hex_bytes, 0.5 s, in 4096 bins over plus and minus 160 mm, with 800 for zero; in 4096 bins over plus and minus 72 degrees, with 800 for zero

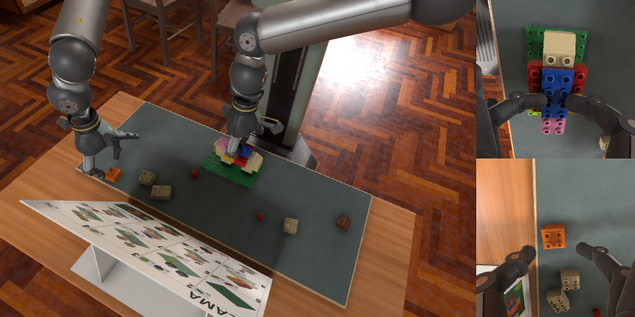R -311 622 431, 0 100 -1, 33 1 94, 46, tips 0 -32 145, 23 100 132, 0 31 147, -23 103 129. L 32 588 468, -2 100 -2, -45 -3 -89, 18, tips 0 19 128, 23 -87 141, 0 -16 129, -23 -78 145. Base. Camera 688, 4 80 59, 100 -5 0

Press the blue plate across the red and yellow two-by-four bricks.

800800800800800800A278008008008008008008008008008008008007FF80483C800800800F9B8008128048008008008007D980A800800800800800800
